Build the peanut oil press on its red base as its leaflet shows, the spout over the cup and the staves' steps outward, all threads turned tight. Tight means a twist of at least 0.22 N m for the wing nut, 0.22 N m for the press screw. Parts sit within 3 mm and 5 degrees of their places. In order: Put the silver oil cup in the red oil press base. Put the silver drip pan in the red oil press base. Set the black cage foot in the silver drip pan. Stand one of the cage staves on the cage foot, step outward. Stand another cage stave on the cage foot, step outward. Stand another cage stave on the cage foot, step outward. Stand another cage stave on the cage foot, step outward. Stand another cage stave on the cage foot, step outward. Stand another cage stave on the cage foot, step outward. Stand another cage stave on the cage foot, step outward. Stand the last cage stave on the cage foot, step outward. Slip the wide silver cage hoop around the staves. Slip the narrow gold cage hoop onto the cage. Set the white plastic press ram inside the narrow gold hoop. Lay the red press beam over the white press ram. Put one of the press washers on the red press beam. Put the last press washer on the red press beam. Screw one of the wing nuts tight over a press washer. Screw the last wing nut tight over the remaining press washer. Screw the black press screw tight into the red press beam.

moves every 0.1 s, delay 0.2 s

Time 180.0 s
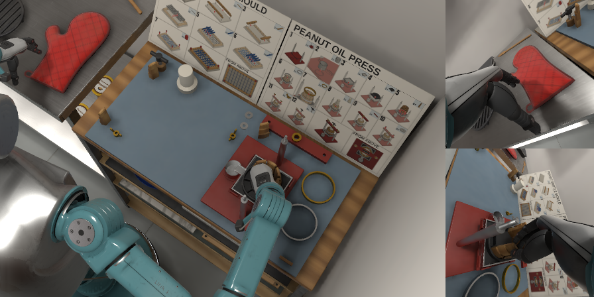C568 R525807348526596508475499597013t514533625i524562625m507561626e488764259 L353819445500600500458500409096t515512623i521394624m504394625e288805390

R497483520499500506500
R496493532498500509500t501500500
R495503542497500511500
R494509547497501513500
R494510549497501514500
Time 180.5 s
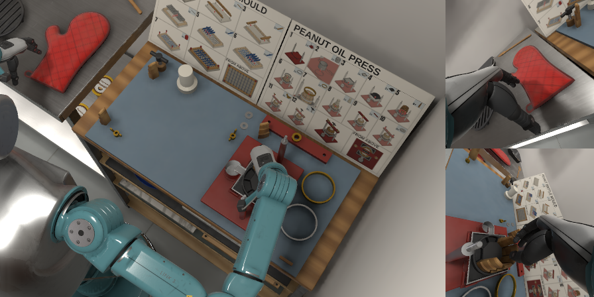C568 R523801361514599505475498597019t515530624i524564625m507564626e498755270 L353819445500600500458500409096t515512623i521394624m504394625e288805390

R496510551497501514500
R501511551497501514500
R509511549498500514500e511490567 Le501500500
R515512547498500513500e504504567
R515517540498501511500e499517561
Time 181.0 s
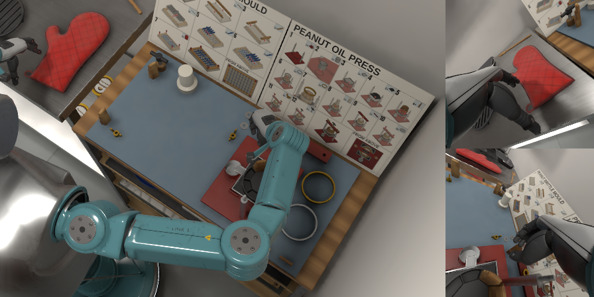C568 R522807387487599499476498597019t515530624i524564625m507564626e509742302 L353819445500600500458500409096t515512623i521394624m504394625e288805390

R513521531499501508500e495524551
R508525517500501505500e495525534
R505525508e495522518
R503518502e498516507
R501510500
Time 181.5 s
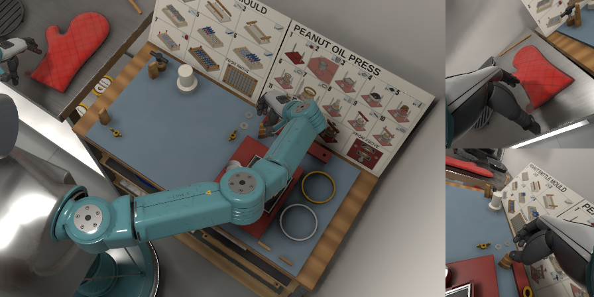C568 R526818401474596497477497597019t515530624i524564625m507564626e507753325 L353819445500600500458500409096t515512623i521394624m504394625e288805390

hold
R500500500500500500500
hold
hold
R501509500
R501518500
